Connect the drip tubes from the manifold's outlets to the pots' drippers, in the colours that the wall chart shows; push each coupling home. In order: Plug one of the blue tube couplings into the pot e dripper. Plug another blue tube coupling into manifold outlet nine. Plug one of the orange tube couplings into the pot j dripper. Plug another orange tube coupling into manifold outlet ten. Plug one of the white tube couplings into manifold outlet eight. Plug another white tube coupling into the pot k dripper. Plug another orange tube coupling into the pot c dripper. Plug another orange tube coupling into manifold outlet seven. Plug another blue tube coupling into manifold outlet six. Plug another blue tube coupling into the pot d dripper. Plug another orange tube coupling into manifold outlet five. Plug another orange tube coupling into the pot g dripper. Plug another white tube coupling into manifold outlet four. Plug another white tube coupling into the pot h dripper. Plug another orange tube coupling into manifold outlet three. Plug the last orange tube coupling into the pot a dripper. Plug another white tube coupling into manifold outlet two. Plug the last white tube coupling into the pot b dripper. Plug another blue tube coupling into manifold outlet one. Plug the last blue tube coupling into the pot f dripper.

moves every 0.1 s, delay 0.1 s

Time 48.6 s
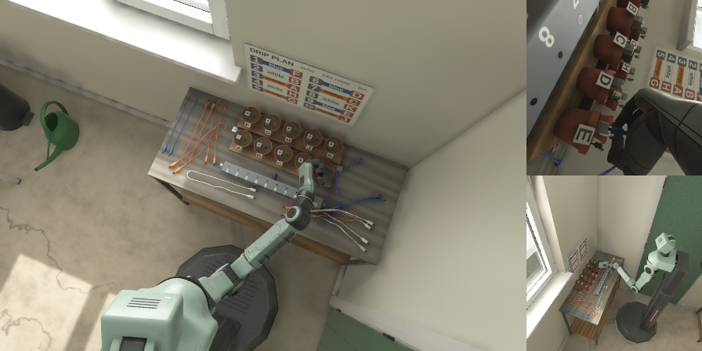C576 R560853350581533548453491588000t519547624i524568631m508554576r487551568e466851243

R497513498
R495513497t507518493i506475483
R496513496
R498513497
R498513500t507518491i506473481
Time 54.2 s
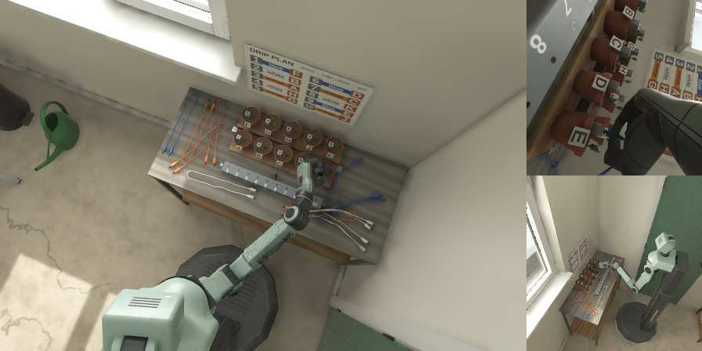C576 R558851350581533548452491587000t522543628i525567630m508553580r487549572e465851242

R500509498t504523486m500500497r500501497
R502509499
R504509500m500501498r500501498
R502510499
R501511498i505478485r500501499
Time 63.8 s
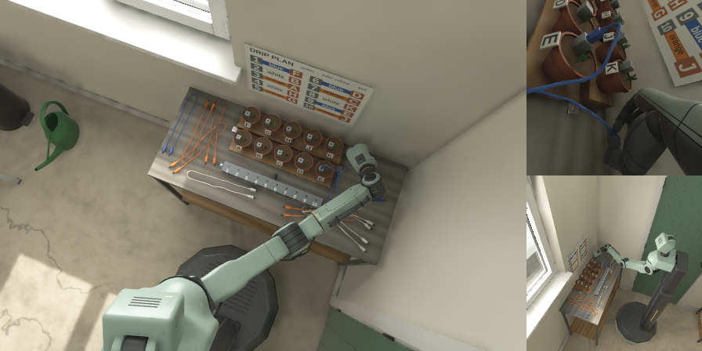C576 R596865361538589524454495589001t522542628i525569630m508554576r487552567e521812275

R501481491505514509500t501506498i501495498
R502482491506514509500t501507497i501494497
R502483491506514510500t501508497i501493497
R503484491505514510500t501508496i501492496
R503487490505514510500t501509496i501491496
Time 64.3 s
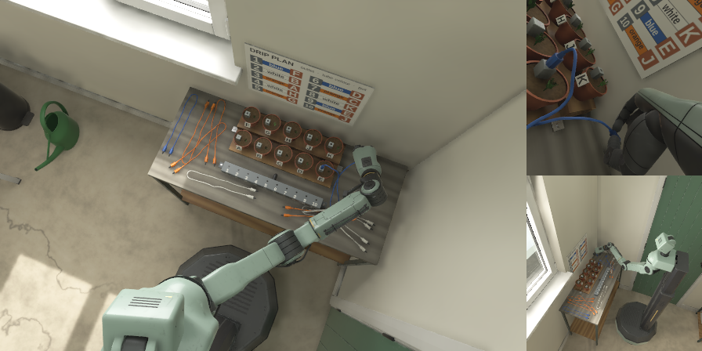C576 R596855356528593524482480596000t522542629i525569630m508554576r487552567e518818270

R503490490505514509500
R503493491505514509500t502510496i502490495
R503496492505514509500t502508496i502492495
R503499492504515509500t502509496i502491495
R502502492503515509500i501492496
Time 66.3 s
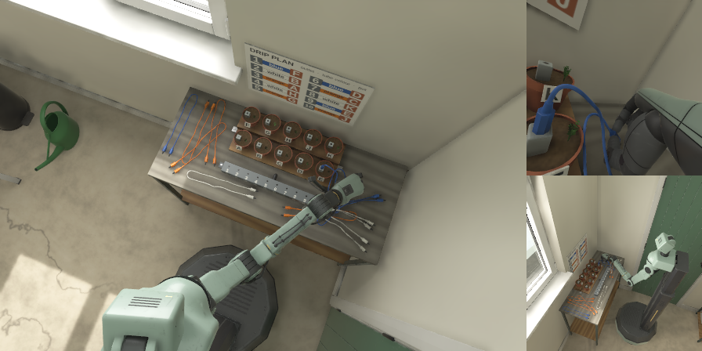C576 R581868336521593529590470531000t522542629i524569631m508554575r487552567e477847252

R471493485507515493500
R470488484508514493500
R469484484509512492500
R468479483511511492500
R468476482512510492500
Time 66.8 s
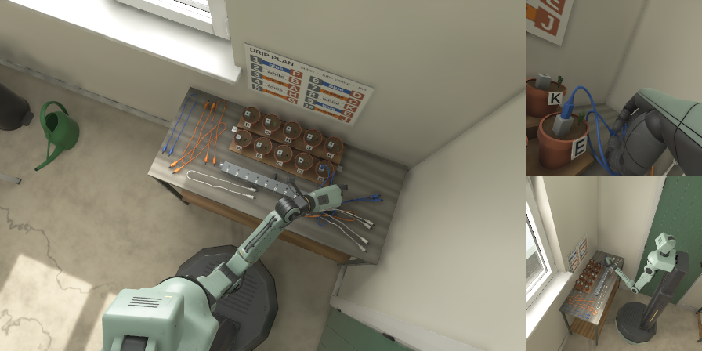C576 R567863329540585534590456504000t522542629i524569631m508554575r487552567e462851242

R470474482513509493500
R472473482514509494500
R474474483514508496500
R476477485515507498500
R479482487516507500500
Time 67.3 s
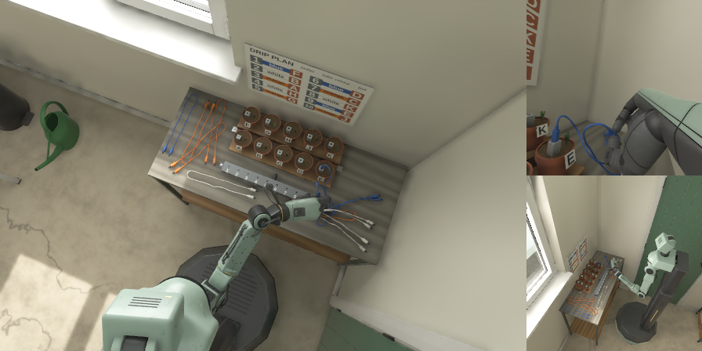C576 R551847319557569546582448476000t522542629i524569631m508554575r487552567e450852228

R482487489516507502500
R486494494515506504500
R490503499515506507500
R493512504514507509500
R496519508513507510500
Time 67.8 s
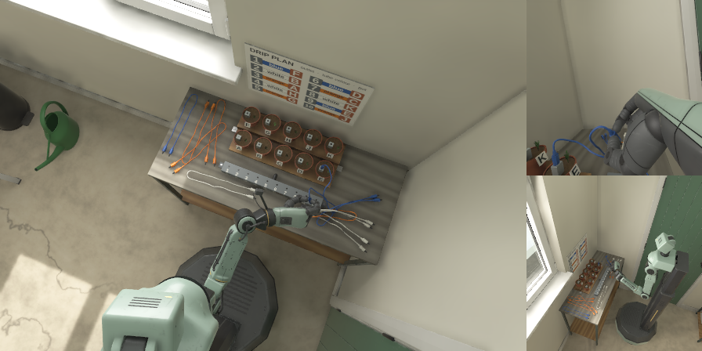C576 R542842315560555558580467449000t522542629i524569631m508554575r487552567e447852222

R499524512513506510500
R500529514512506509500
R501530514511507507500
R501528513511507505500
R501522511509505504500
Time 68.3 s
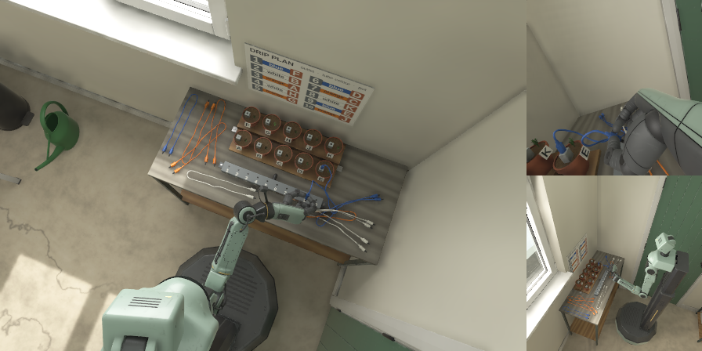C576 R542855321559551563576491435000t522542629i524569630m508554575r487552567e450852226

R500516508506504502500i502492496
R500509504504503501500t501508496i501493497
Rt502505497i501496498
R500500500t501505498
hold
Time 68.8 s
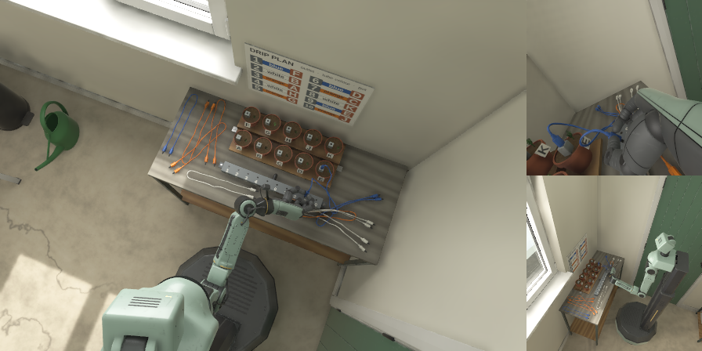C576 R542862325562545564571501430000t522542629i524569631m508554575r487552567e451853230

Rm500500501
hold
R500502500
R500506500500500499500
R501509500501500499500
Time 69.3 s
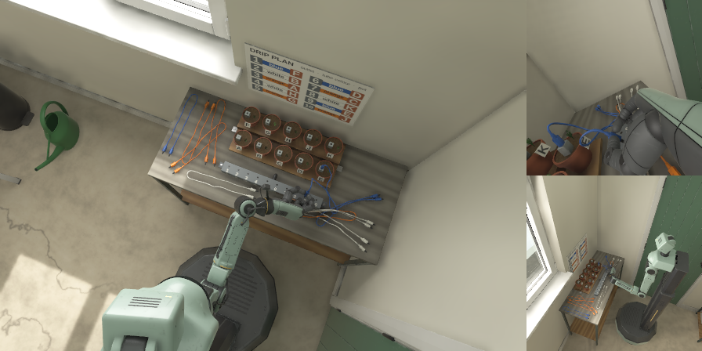C576 R542862325562546564571501430000t522542629i525569631m508554576r487552567e451853230

R501509500501500499500
R500509500
R500508500
R500507500
R500506500
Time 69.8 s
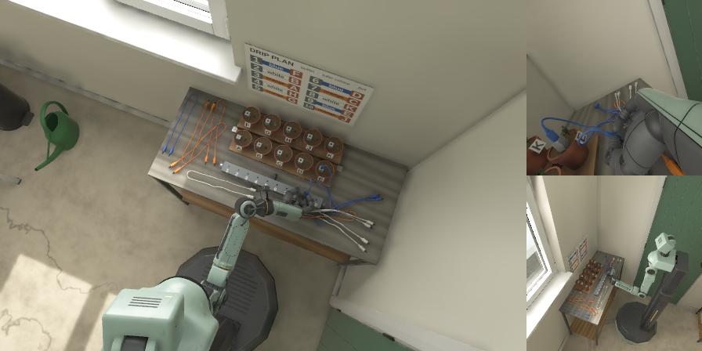C576 R542868325563544564571500430000t522542629i525569631m508554576r487552567e451853229

R500504500
R500503500t501506497i501495498
Rt501505497i500496498
hold
hold
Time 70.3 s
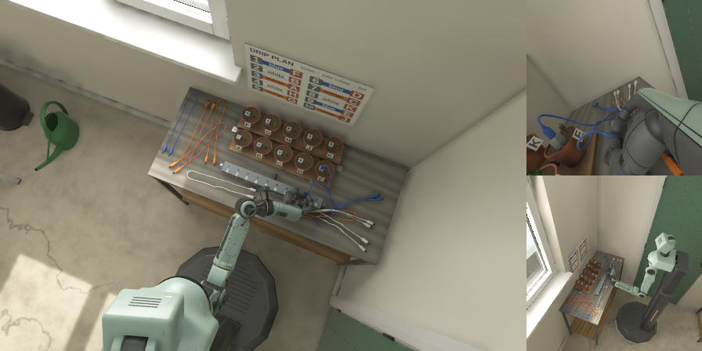C576 R542869325563544564571500430000t522542629i525569631m508554576r487552567e451853229

hold
hold
hold
hold
R500501500
hold
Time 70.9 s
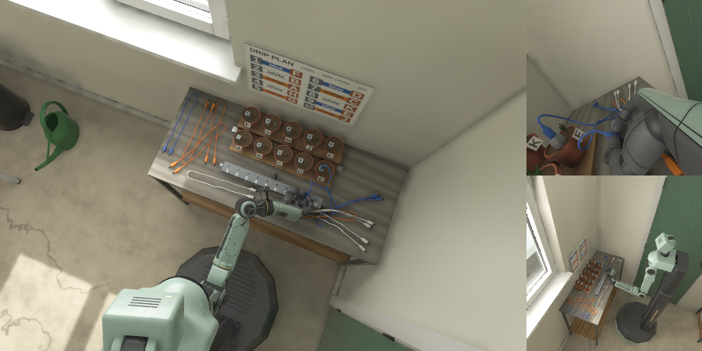C576 R542869325563544564571500430000t523542629i524569631m508554576r487552567e451853229

R500501500
hold
hold
hold
hold
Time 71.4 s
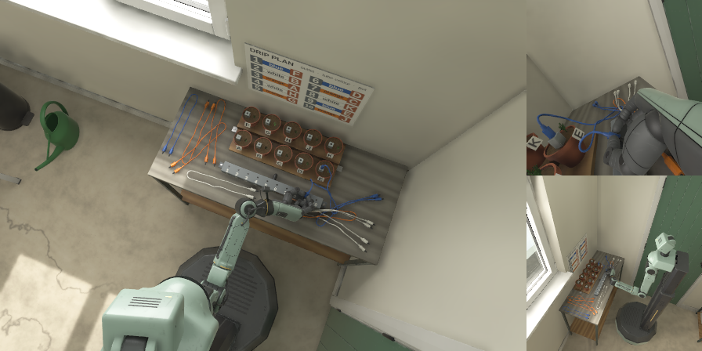C576 R542870325563544564571500430000t523542629i524569631m508554576r487552567e451853229

hold
R500497500
R500494500
R500491500
R500489500
R500489500
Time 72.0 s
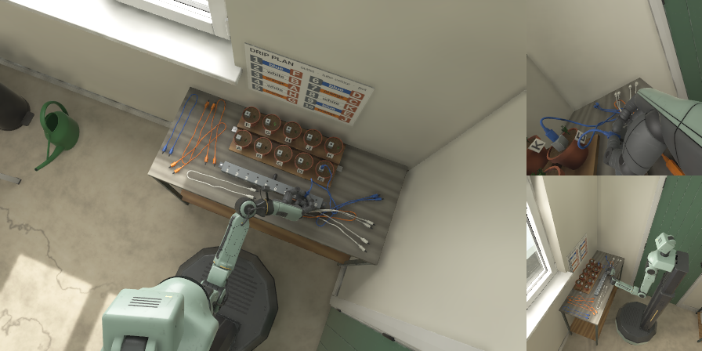C576 R542867325563544564571501430000t523542629i524569631m508554576r487552567e451853229

R500490500
R500492500
R500495500
R500497500
hold
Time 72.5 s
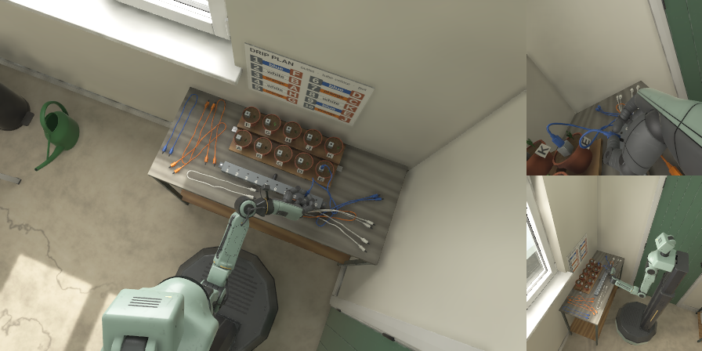C576 R542862325563544564571500430000t523542629i524569631m508554576r487552567e451853229

hold
hold
R502499498498498500500
R503497494495495500500
R505495491491493500500
R507495488489491500500t500505498i501495497
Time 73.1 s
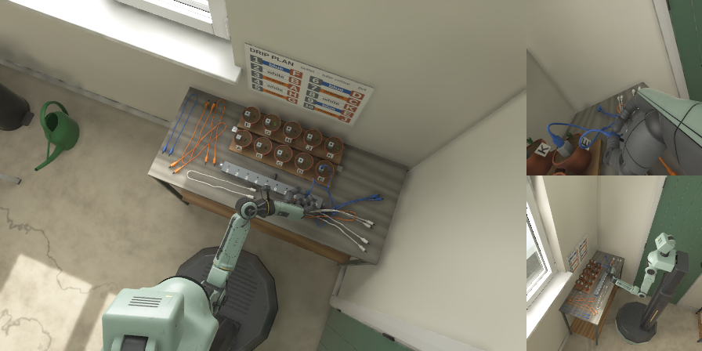C576 R543862324560547565574498432000t523542629i524569631m508554576r487552567e451853228

R508496487487490500500
R509495486486490499500
R509496486486490499500i501494497
R509496486486489499500t500507497i501493497
R509497485486489499500t500508496i501492496
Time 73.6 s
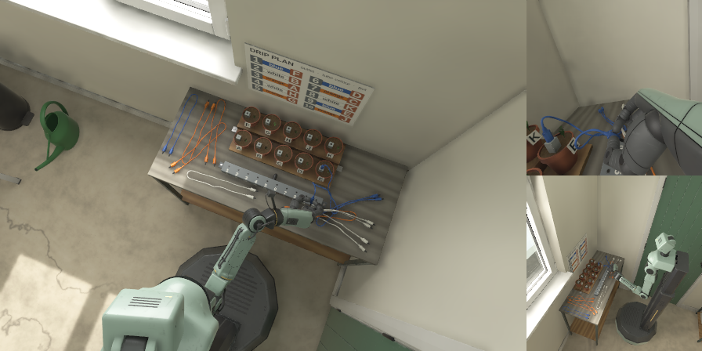C576 R547860316549562561585483450001t522542629i524569630m508554576r487552567e447852223

R509498485486489499500t501509496i502492496
R509499485486489499500t501510495i502491495
R509499486486488499500i502490495
R509499486486488498500
R509499486487488497500
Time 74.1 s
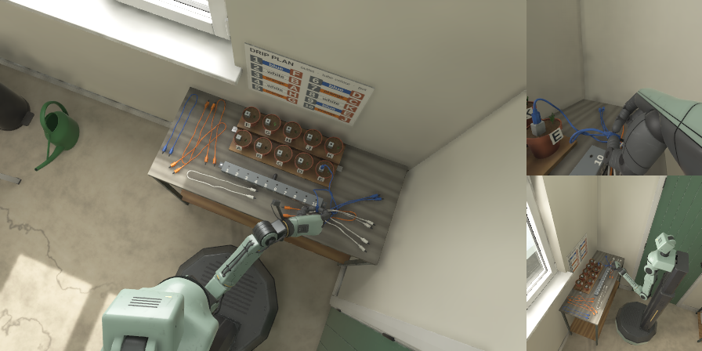C576 R552860307536578551593471480000t522542629i525569631m508554576r487552567e444852224

R508501486487488497500
R508501486487488497500
R508501486487488497500
R508501486488487497500
R508501487488487496500
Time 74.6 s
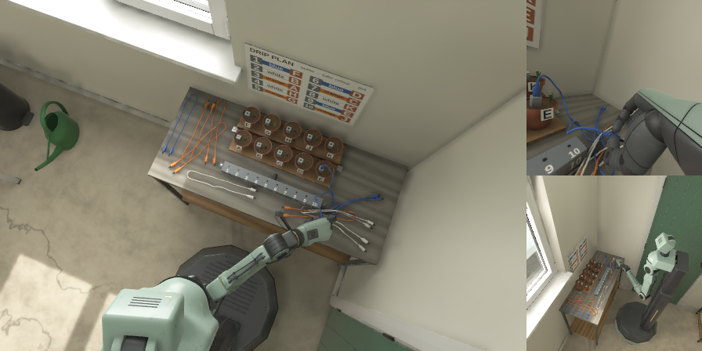C576 R556860300530587539593465507000t522542629i525569631m508554576r487552567e444852226

R508501488488487496500
R508502489489486496500
R508503490489486496500
R508503490489486496500
R508503491489486496500
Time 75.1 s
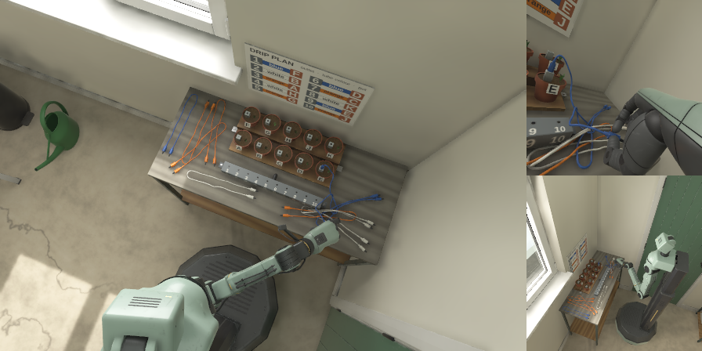C576 R560862293528592527584463539000t522542629i525569631m508554576r487552567e448852229

R508504492490486496500
R507504492490485496500
R507504492490485496500
R507504493491485496500
R507504494491485496500
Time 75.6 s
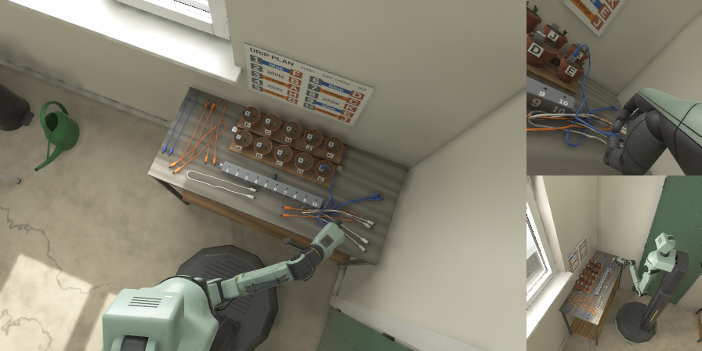C576 R565864288530594517566467567000t522542629i525569631m508554576r487552567e455853232

R507505495491485496500
R507505495491485496500
R506505496491485496500
R506506496492485496500
R506506496492484496500t500509495i501492495
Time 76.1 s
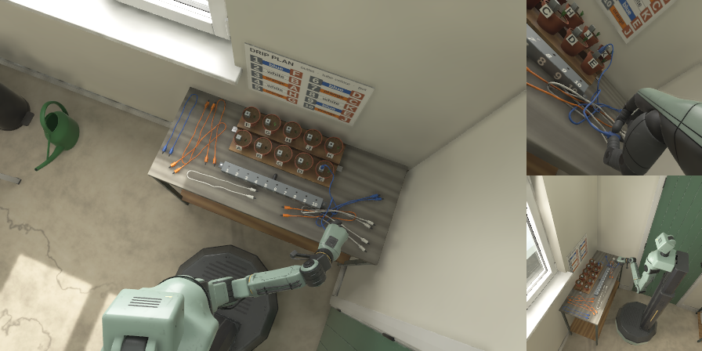C576 R568867284534594510541476588000t522542629i525569631m508554576r487552567e463852233

R505506497492484496500t501510495i502491495
R505506497492485496500
R505507497492485496500
R505506497492484496500
R505507498493485496500t500509495
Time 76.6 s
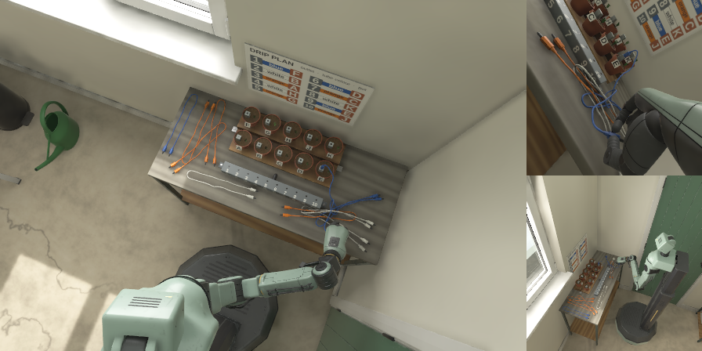C576 R572871282540592507507490599000t523542629i525569631m508554576r487552567e474850234

R504508498493487496500t500506497i500494497m500500499
R503510498495490497500t500507496i500493496
R502511499497493499500t500505498i500496498
R500512500498496500500
R500512500m500500501
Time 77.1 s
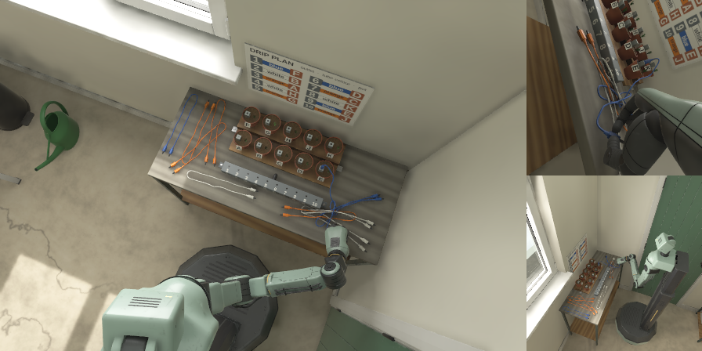C576 R574876281543590507487499599001t522541630i524569631m508554575r487552567e477849235

R500510500
R500506500t500504498i501497498
R500503500t500501499i500499499m500500499
Rt500499500i500501500m500500499
hold
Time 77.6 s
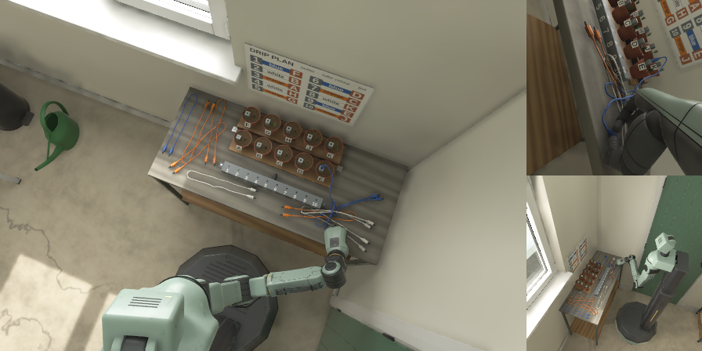C576 R574880282543590506486500599001t522541630i524569630m508554576r487552567e477849235

Rt500499500i500501500
Rt500499500i500501500
Rt500496500i499503500
Rt500493499i499508500m500499504r500499503
Rt500492501i498511500m500498508r500499506
